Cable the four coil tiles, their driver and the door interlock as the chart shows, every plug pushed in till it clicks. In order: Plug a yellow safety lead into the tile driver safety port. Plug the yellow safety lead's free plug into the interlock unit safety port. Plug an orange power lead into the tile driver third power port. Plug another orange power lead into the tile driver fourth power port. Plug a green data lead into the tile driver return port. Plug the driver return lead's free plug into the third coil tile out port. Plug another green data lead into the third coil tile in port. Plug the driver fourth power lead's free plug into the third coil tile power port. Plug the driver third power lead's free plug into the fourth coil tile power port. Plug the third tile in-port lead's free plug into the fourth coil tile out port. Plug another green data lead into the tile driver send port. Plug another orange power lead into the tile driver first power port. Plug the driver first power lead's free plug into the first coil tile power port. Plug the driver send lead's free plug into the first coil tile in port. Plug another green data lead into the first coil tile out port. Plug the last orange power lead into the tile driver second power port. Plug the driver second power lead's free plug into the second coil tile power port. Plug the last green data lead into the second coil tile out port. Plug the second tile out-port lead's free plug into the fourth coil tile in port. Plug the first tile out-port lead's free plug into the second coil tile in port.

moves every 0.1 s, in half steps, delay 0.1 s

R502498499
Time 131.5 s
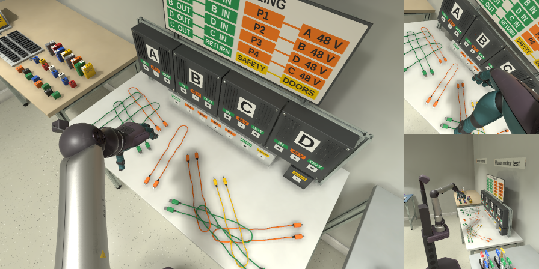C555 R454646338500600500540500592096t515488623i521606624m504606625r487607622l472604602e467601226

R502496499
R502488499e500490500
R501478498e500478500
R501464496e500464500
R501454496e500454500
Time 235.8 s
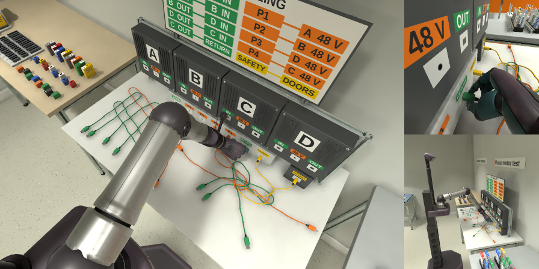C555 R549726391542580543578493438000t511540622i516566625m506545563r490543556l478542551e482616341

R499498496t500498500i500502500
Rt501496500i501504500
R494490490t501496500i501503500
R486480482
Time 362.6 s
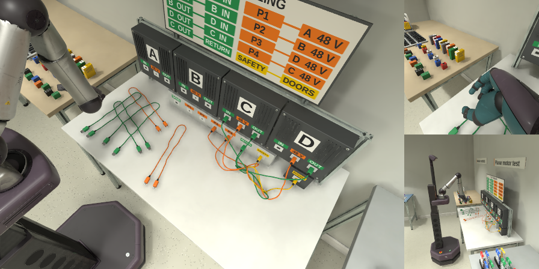C555 R375698427443582510513497599016t515525624i515569625m507543574r490540566l478539559e399572381

R481500480
R489500487498494499500
hold
R499498496500498500500
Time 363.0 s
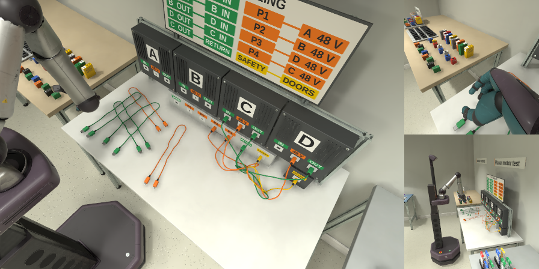C555 R372698424443582504506500600016t515525624i515569625m507543574r490540566l478539559e398571382

hold
hold
hold
hold
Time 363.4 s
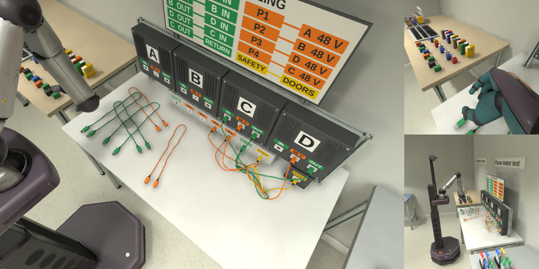C555 R372698424443582503506500600016t515525624i515569625m507543574r490540566l478539559e398571382

hold
hold
R503500497
hold
hold
R501498496
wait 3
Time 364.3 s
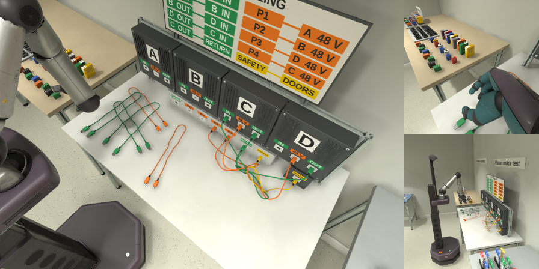C555 R372698423443582503506500600016t515525624i515569625m507543574r490540566l478539559e398571382

R501502498500496500500
R500508500500490500500
R501516502500480500500
R500528506500468500500
R500536508500458500500
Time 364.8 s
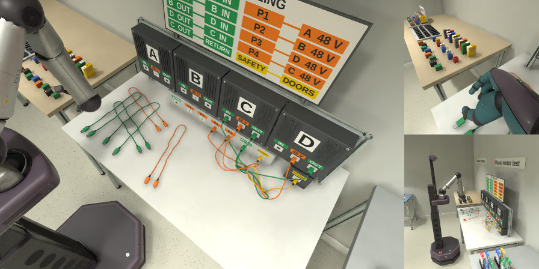C555 R372700424443582499499500600016t515525624i515569625m507543574r490540566l478539559e399574384

R499538510500456500500
R500536508500458500500
R500532506500462500500
R500528506500466500500
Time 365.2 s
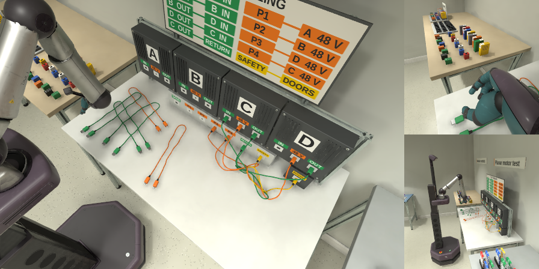C555 R372706425444582486476500597016t515525624i515569625m507543574r490540566l478539559e400581389

R500526506500470500500
R498522506500472500500
R499522504500472500500
R498522506502472501500
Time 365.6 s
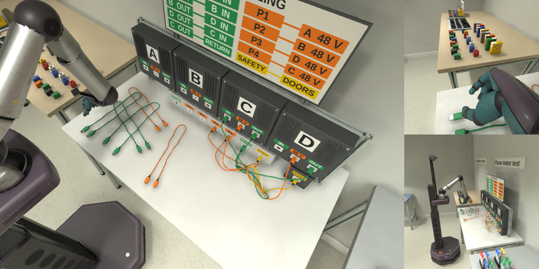C555 R372710426447582477460500592016t515525624i515569625m507543574r490540566l478539559e399586393

R500526506500470500500
R500528506500468500500
R498532508500462500500
R498536508500460500500
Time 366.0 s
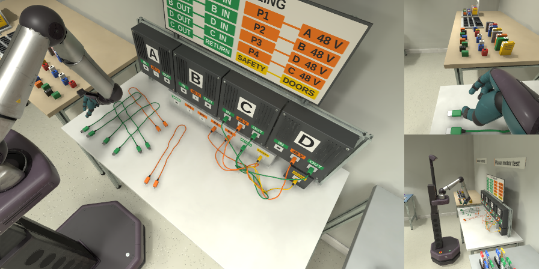C555 R372714427452582468445500584016t515525624i515569625m507543574r490540566l478539559e397593398

R496538505500460500500
R495540503500462500500
R492540498500470500500
R489538493500478500500
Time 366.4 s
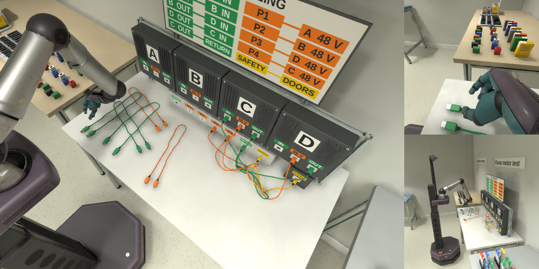C555 R372721428460582459429500570016t515525624i515569625m507543574r490540566l478539559e394601403

R491532489502486501500
R491524487
R492514490
hold
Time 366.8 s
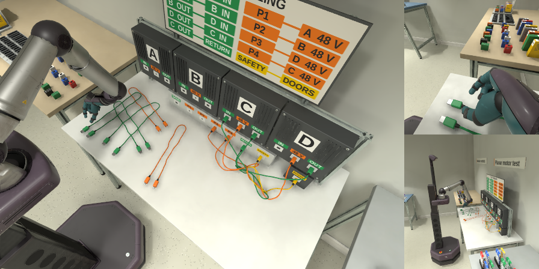C555 R370726427463582456423500564016t515525624i515569625m507543574r490540566l478539559e394605404

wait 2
R501500498
hold
R499502496
R491518487
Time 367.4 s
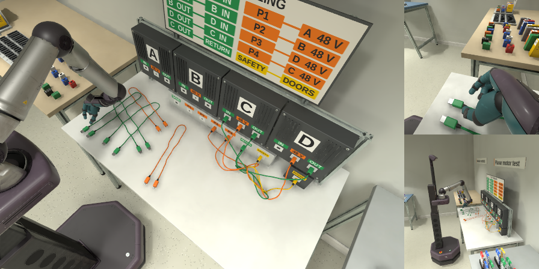C555 R370727426463582456423500564016t515525624i515569625m507543574r490540566l478539559e394606404

R482538476500498500500
R475550468
R475550468
R484536477
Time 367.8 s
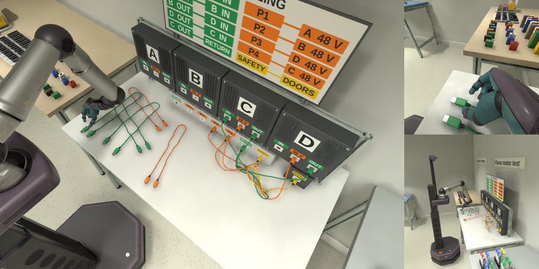C555 R367732423463582456423500563016t515525624i515569625m507543574r490540566l478539559e394610406

hold
R498508493
hold
hold
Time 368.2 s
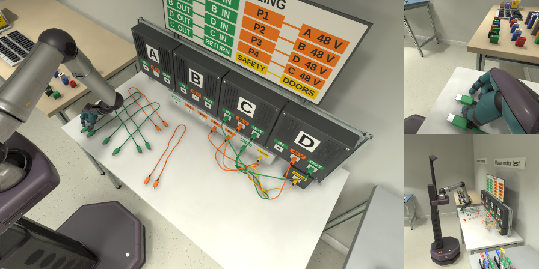C555 R366736421463582456423500563016t516525624i515569625m507543574r490540566l478539559e394612406

Rt500502500i501497500
Rt500509498i501490498m500501498r500500498l501500499
Rt501516496i502483495m500500497r500500497l501500497
Rt500519495i502482494m500500497
R501498498500500500500t500512497i501490497m500500497r500500497l501500497
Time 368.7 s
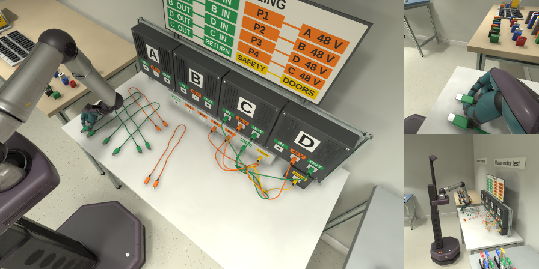C555 R366736421463582456423500563004t517533623i516560623m507543571r490540563l479539557e394612406

Rt499505499i500496499m500500497r500500497l501501498
Rt499503500i500498500m500500497l501501498
Rm500500497r500500497l500500498
Rt500505499i501495499m500500497l500500498
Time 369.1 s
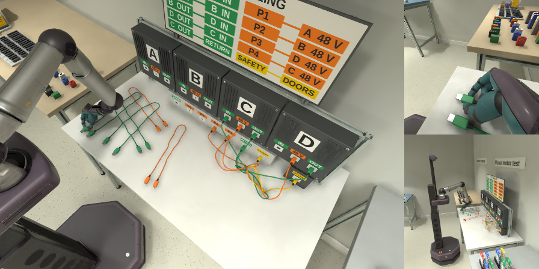C555 R366736421463582455423500563005t516533623i516561624m507543568r491540560l479540554e394612406

Ri501493499m500500497r499501497l500500498
Rt499505499m500500497l500501498
R501496498t499506498m500501498
R501480496t499508498i501492498r500501499l500501499
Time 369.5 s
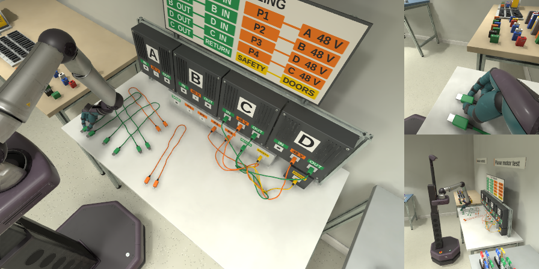C555 R366736421463582455423500563005t516532624i516560625m507544564r490541557l479540552e394612406

R503458497500502500500t500507498i501493498m500501499r500501499
R511442499500508500500l500501499e507446483
R519436499500518500500r500502499e517440476
R533444501500530500500e531446469
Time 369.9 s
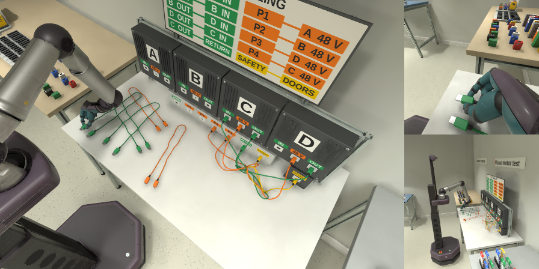C555 R367729421462582457425500566005t515533624i516560625m507545563r490542556l478542551e394605404

R545456502500540500500
R553472504500548500500
R557484503500552500500
R557492503500552500500
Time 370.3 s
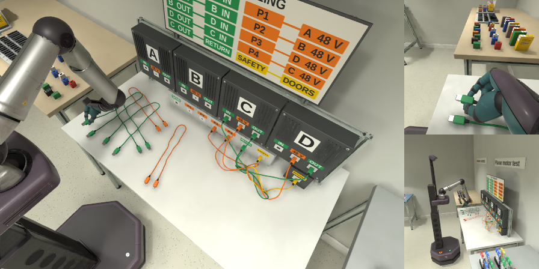C555 R374723423453582467443500582005t515533624i516560625m507545563r490543556l478542551e401599399

R557494503500552500500
R557494503500552500500
R557494503500554500500
R556494501500554500500
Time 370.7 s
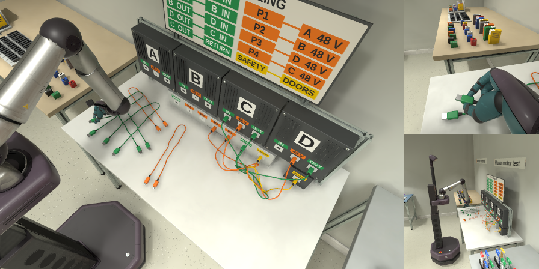C555 R383722424445582481468500595005t515533624i516560625m507545563r490543556l478542551e409597393

R555496503500554500500
R555496503500552500500
R555496503500552500500
R555496503501552498500
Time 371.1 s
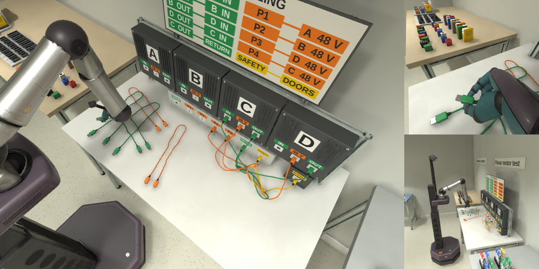C555 R391722426442582498497501600005t515533624i516560625m507545563r490543556l478542551e415595388

R553496502501552498500
R553496502501552498500
R553494502500552500500
R553496502500552500500t502507499
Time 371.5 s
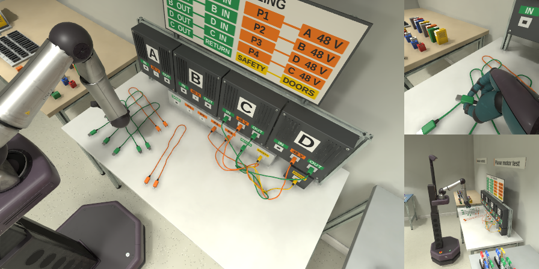C555 R400721427444582514525500597005t515533624i516560625m507545563r490543556l478542551e418594384

R553494504500554500500
R551496502500554500500
R551496504500554500500
R551496502500552500500
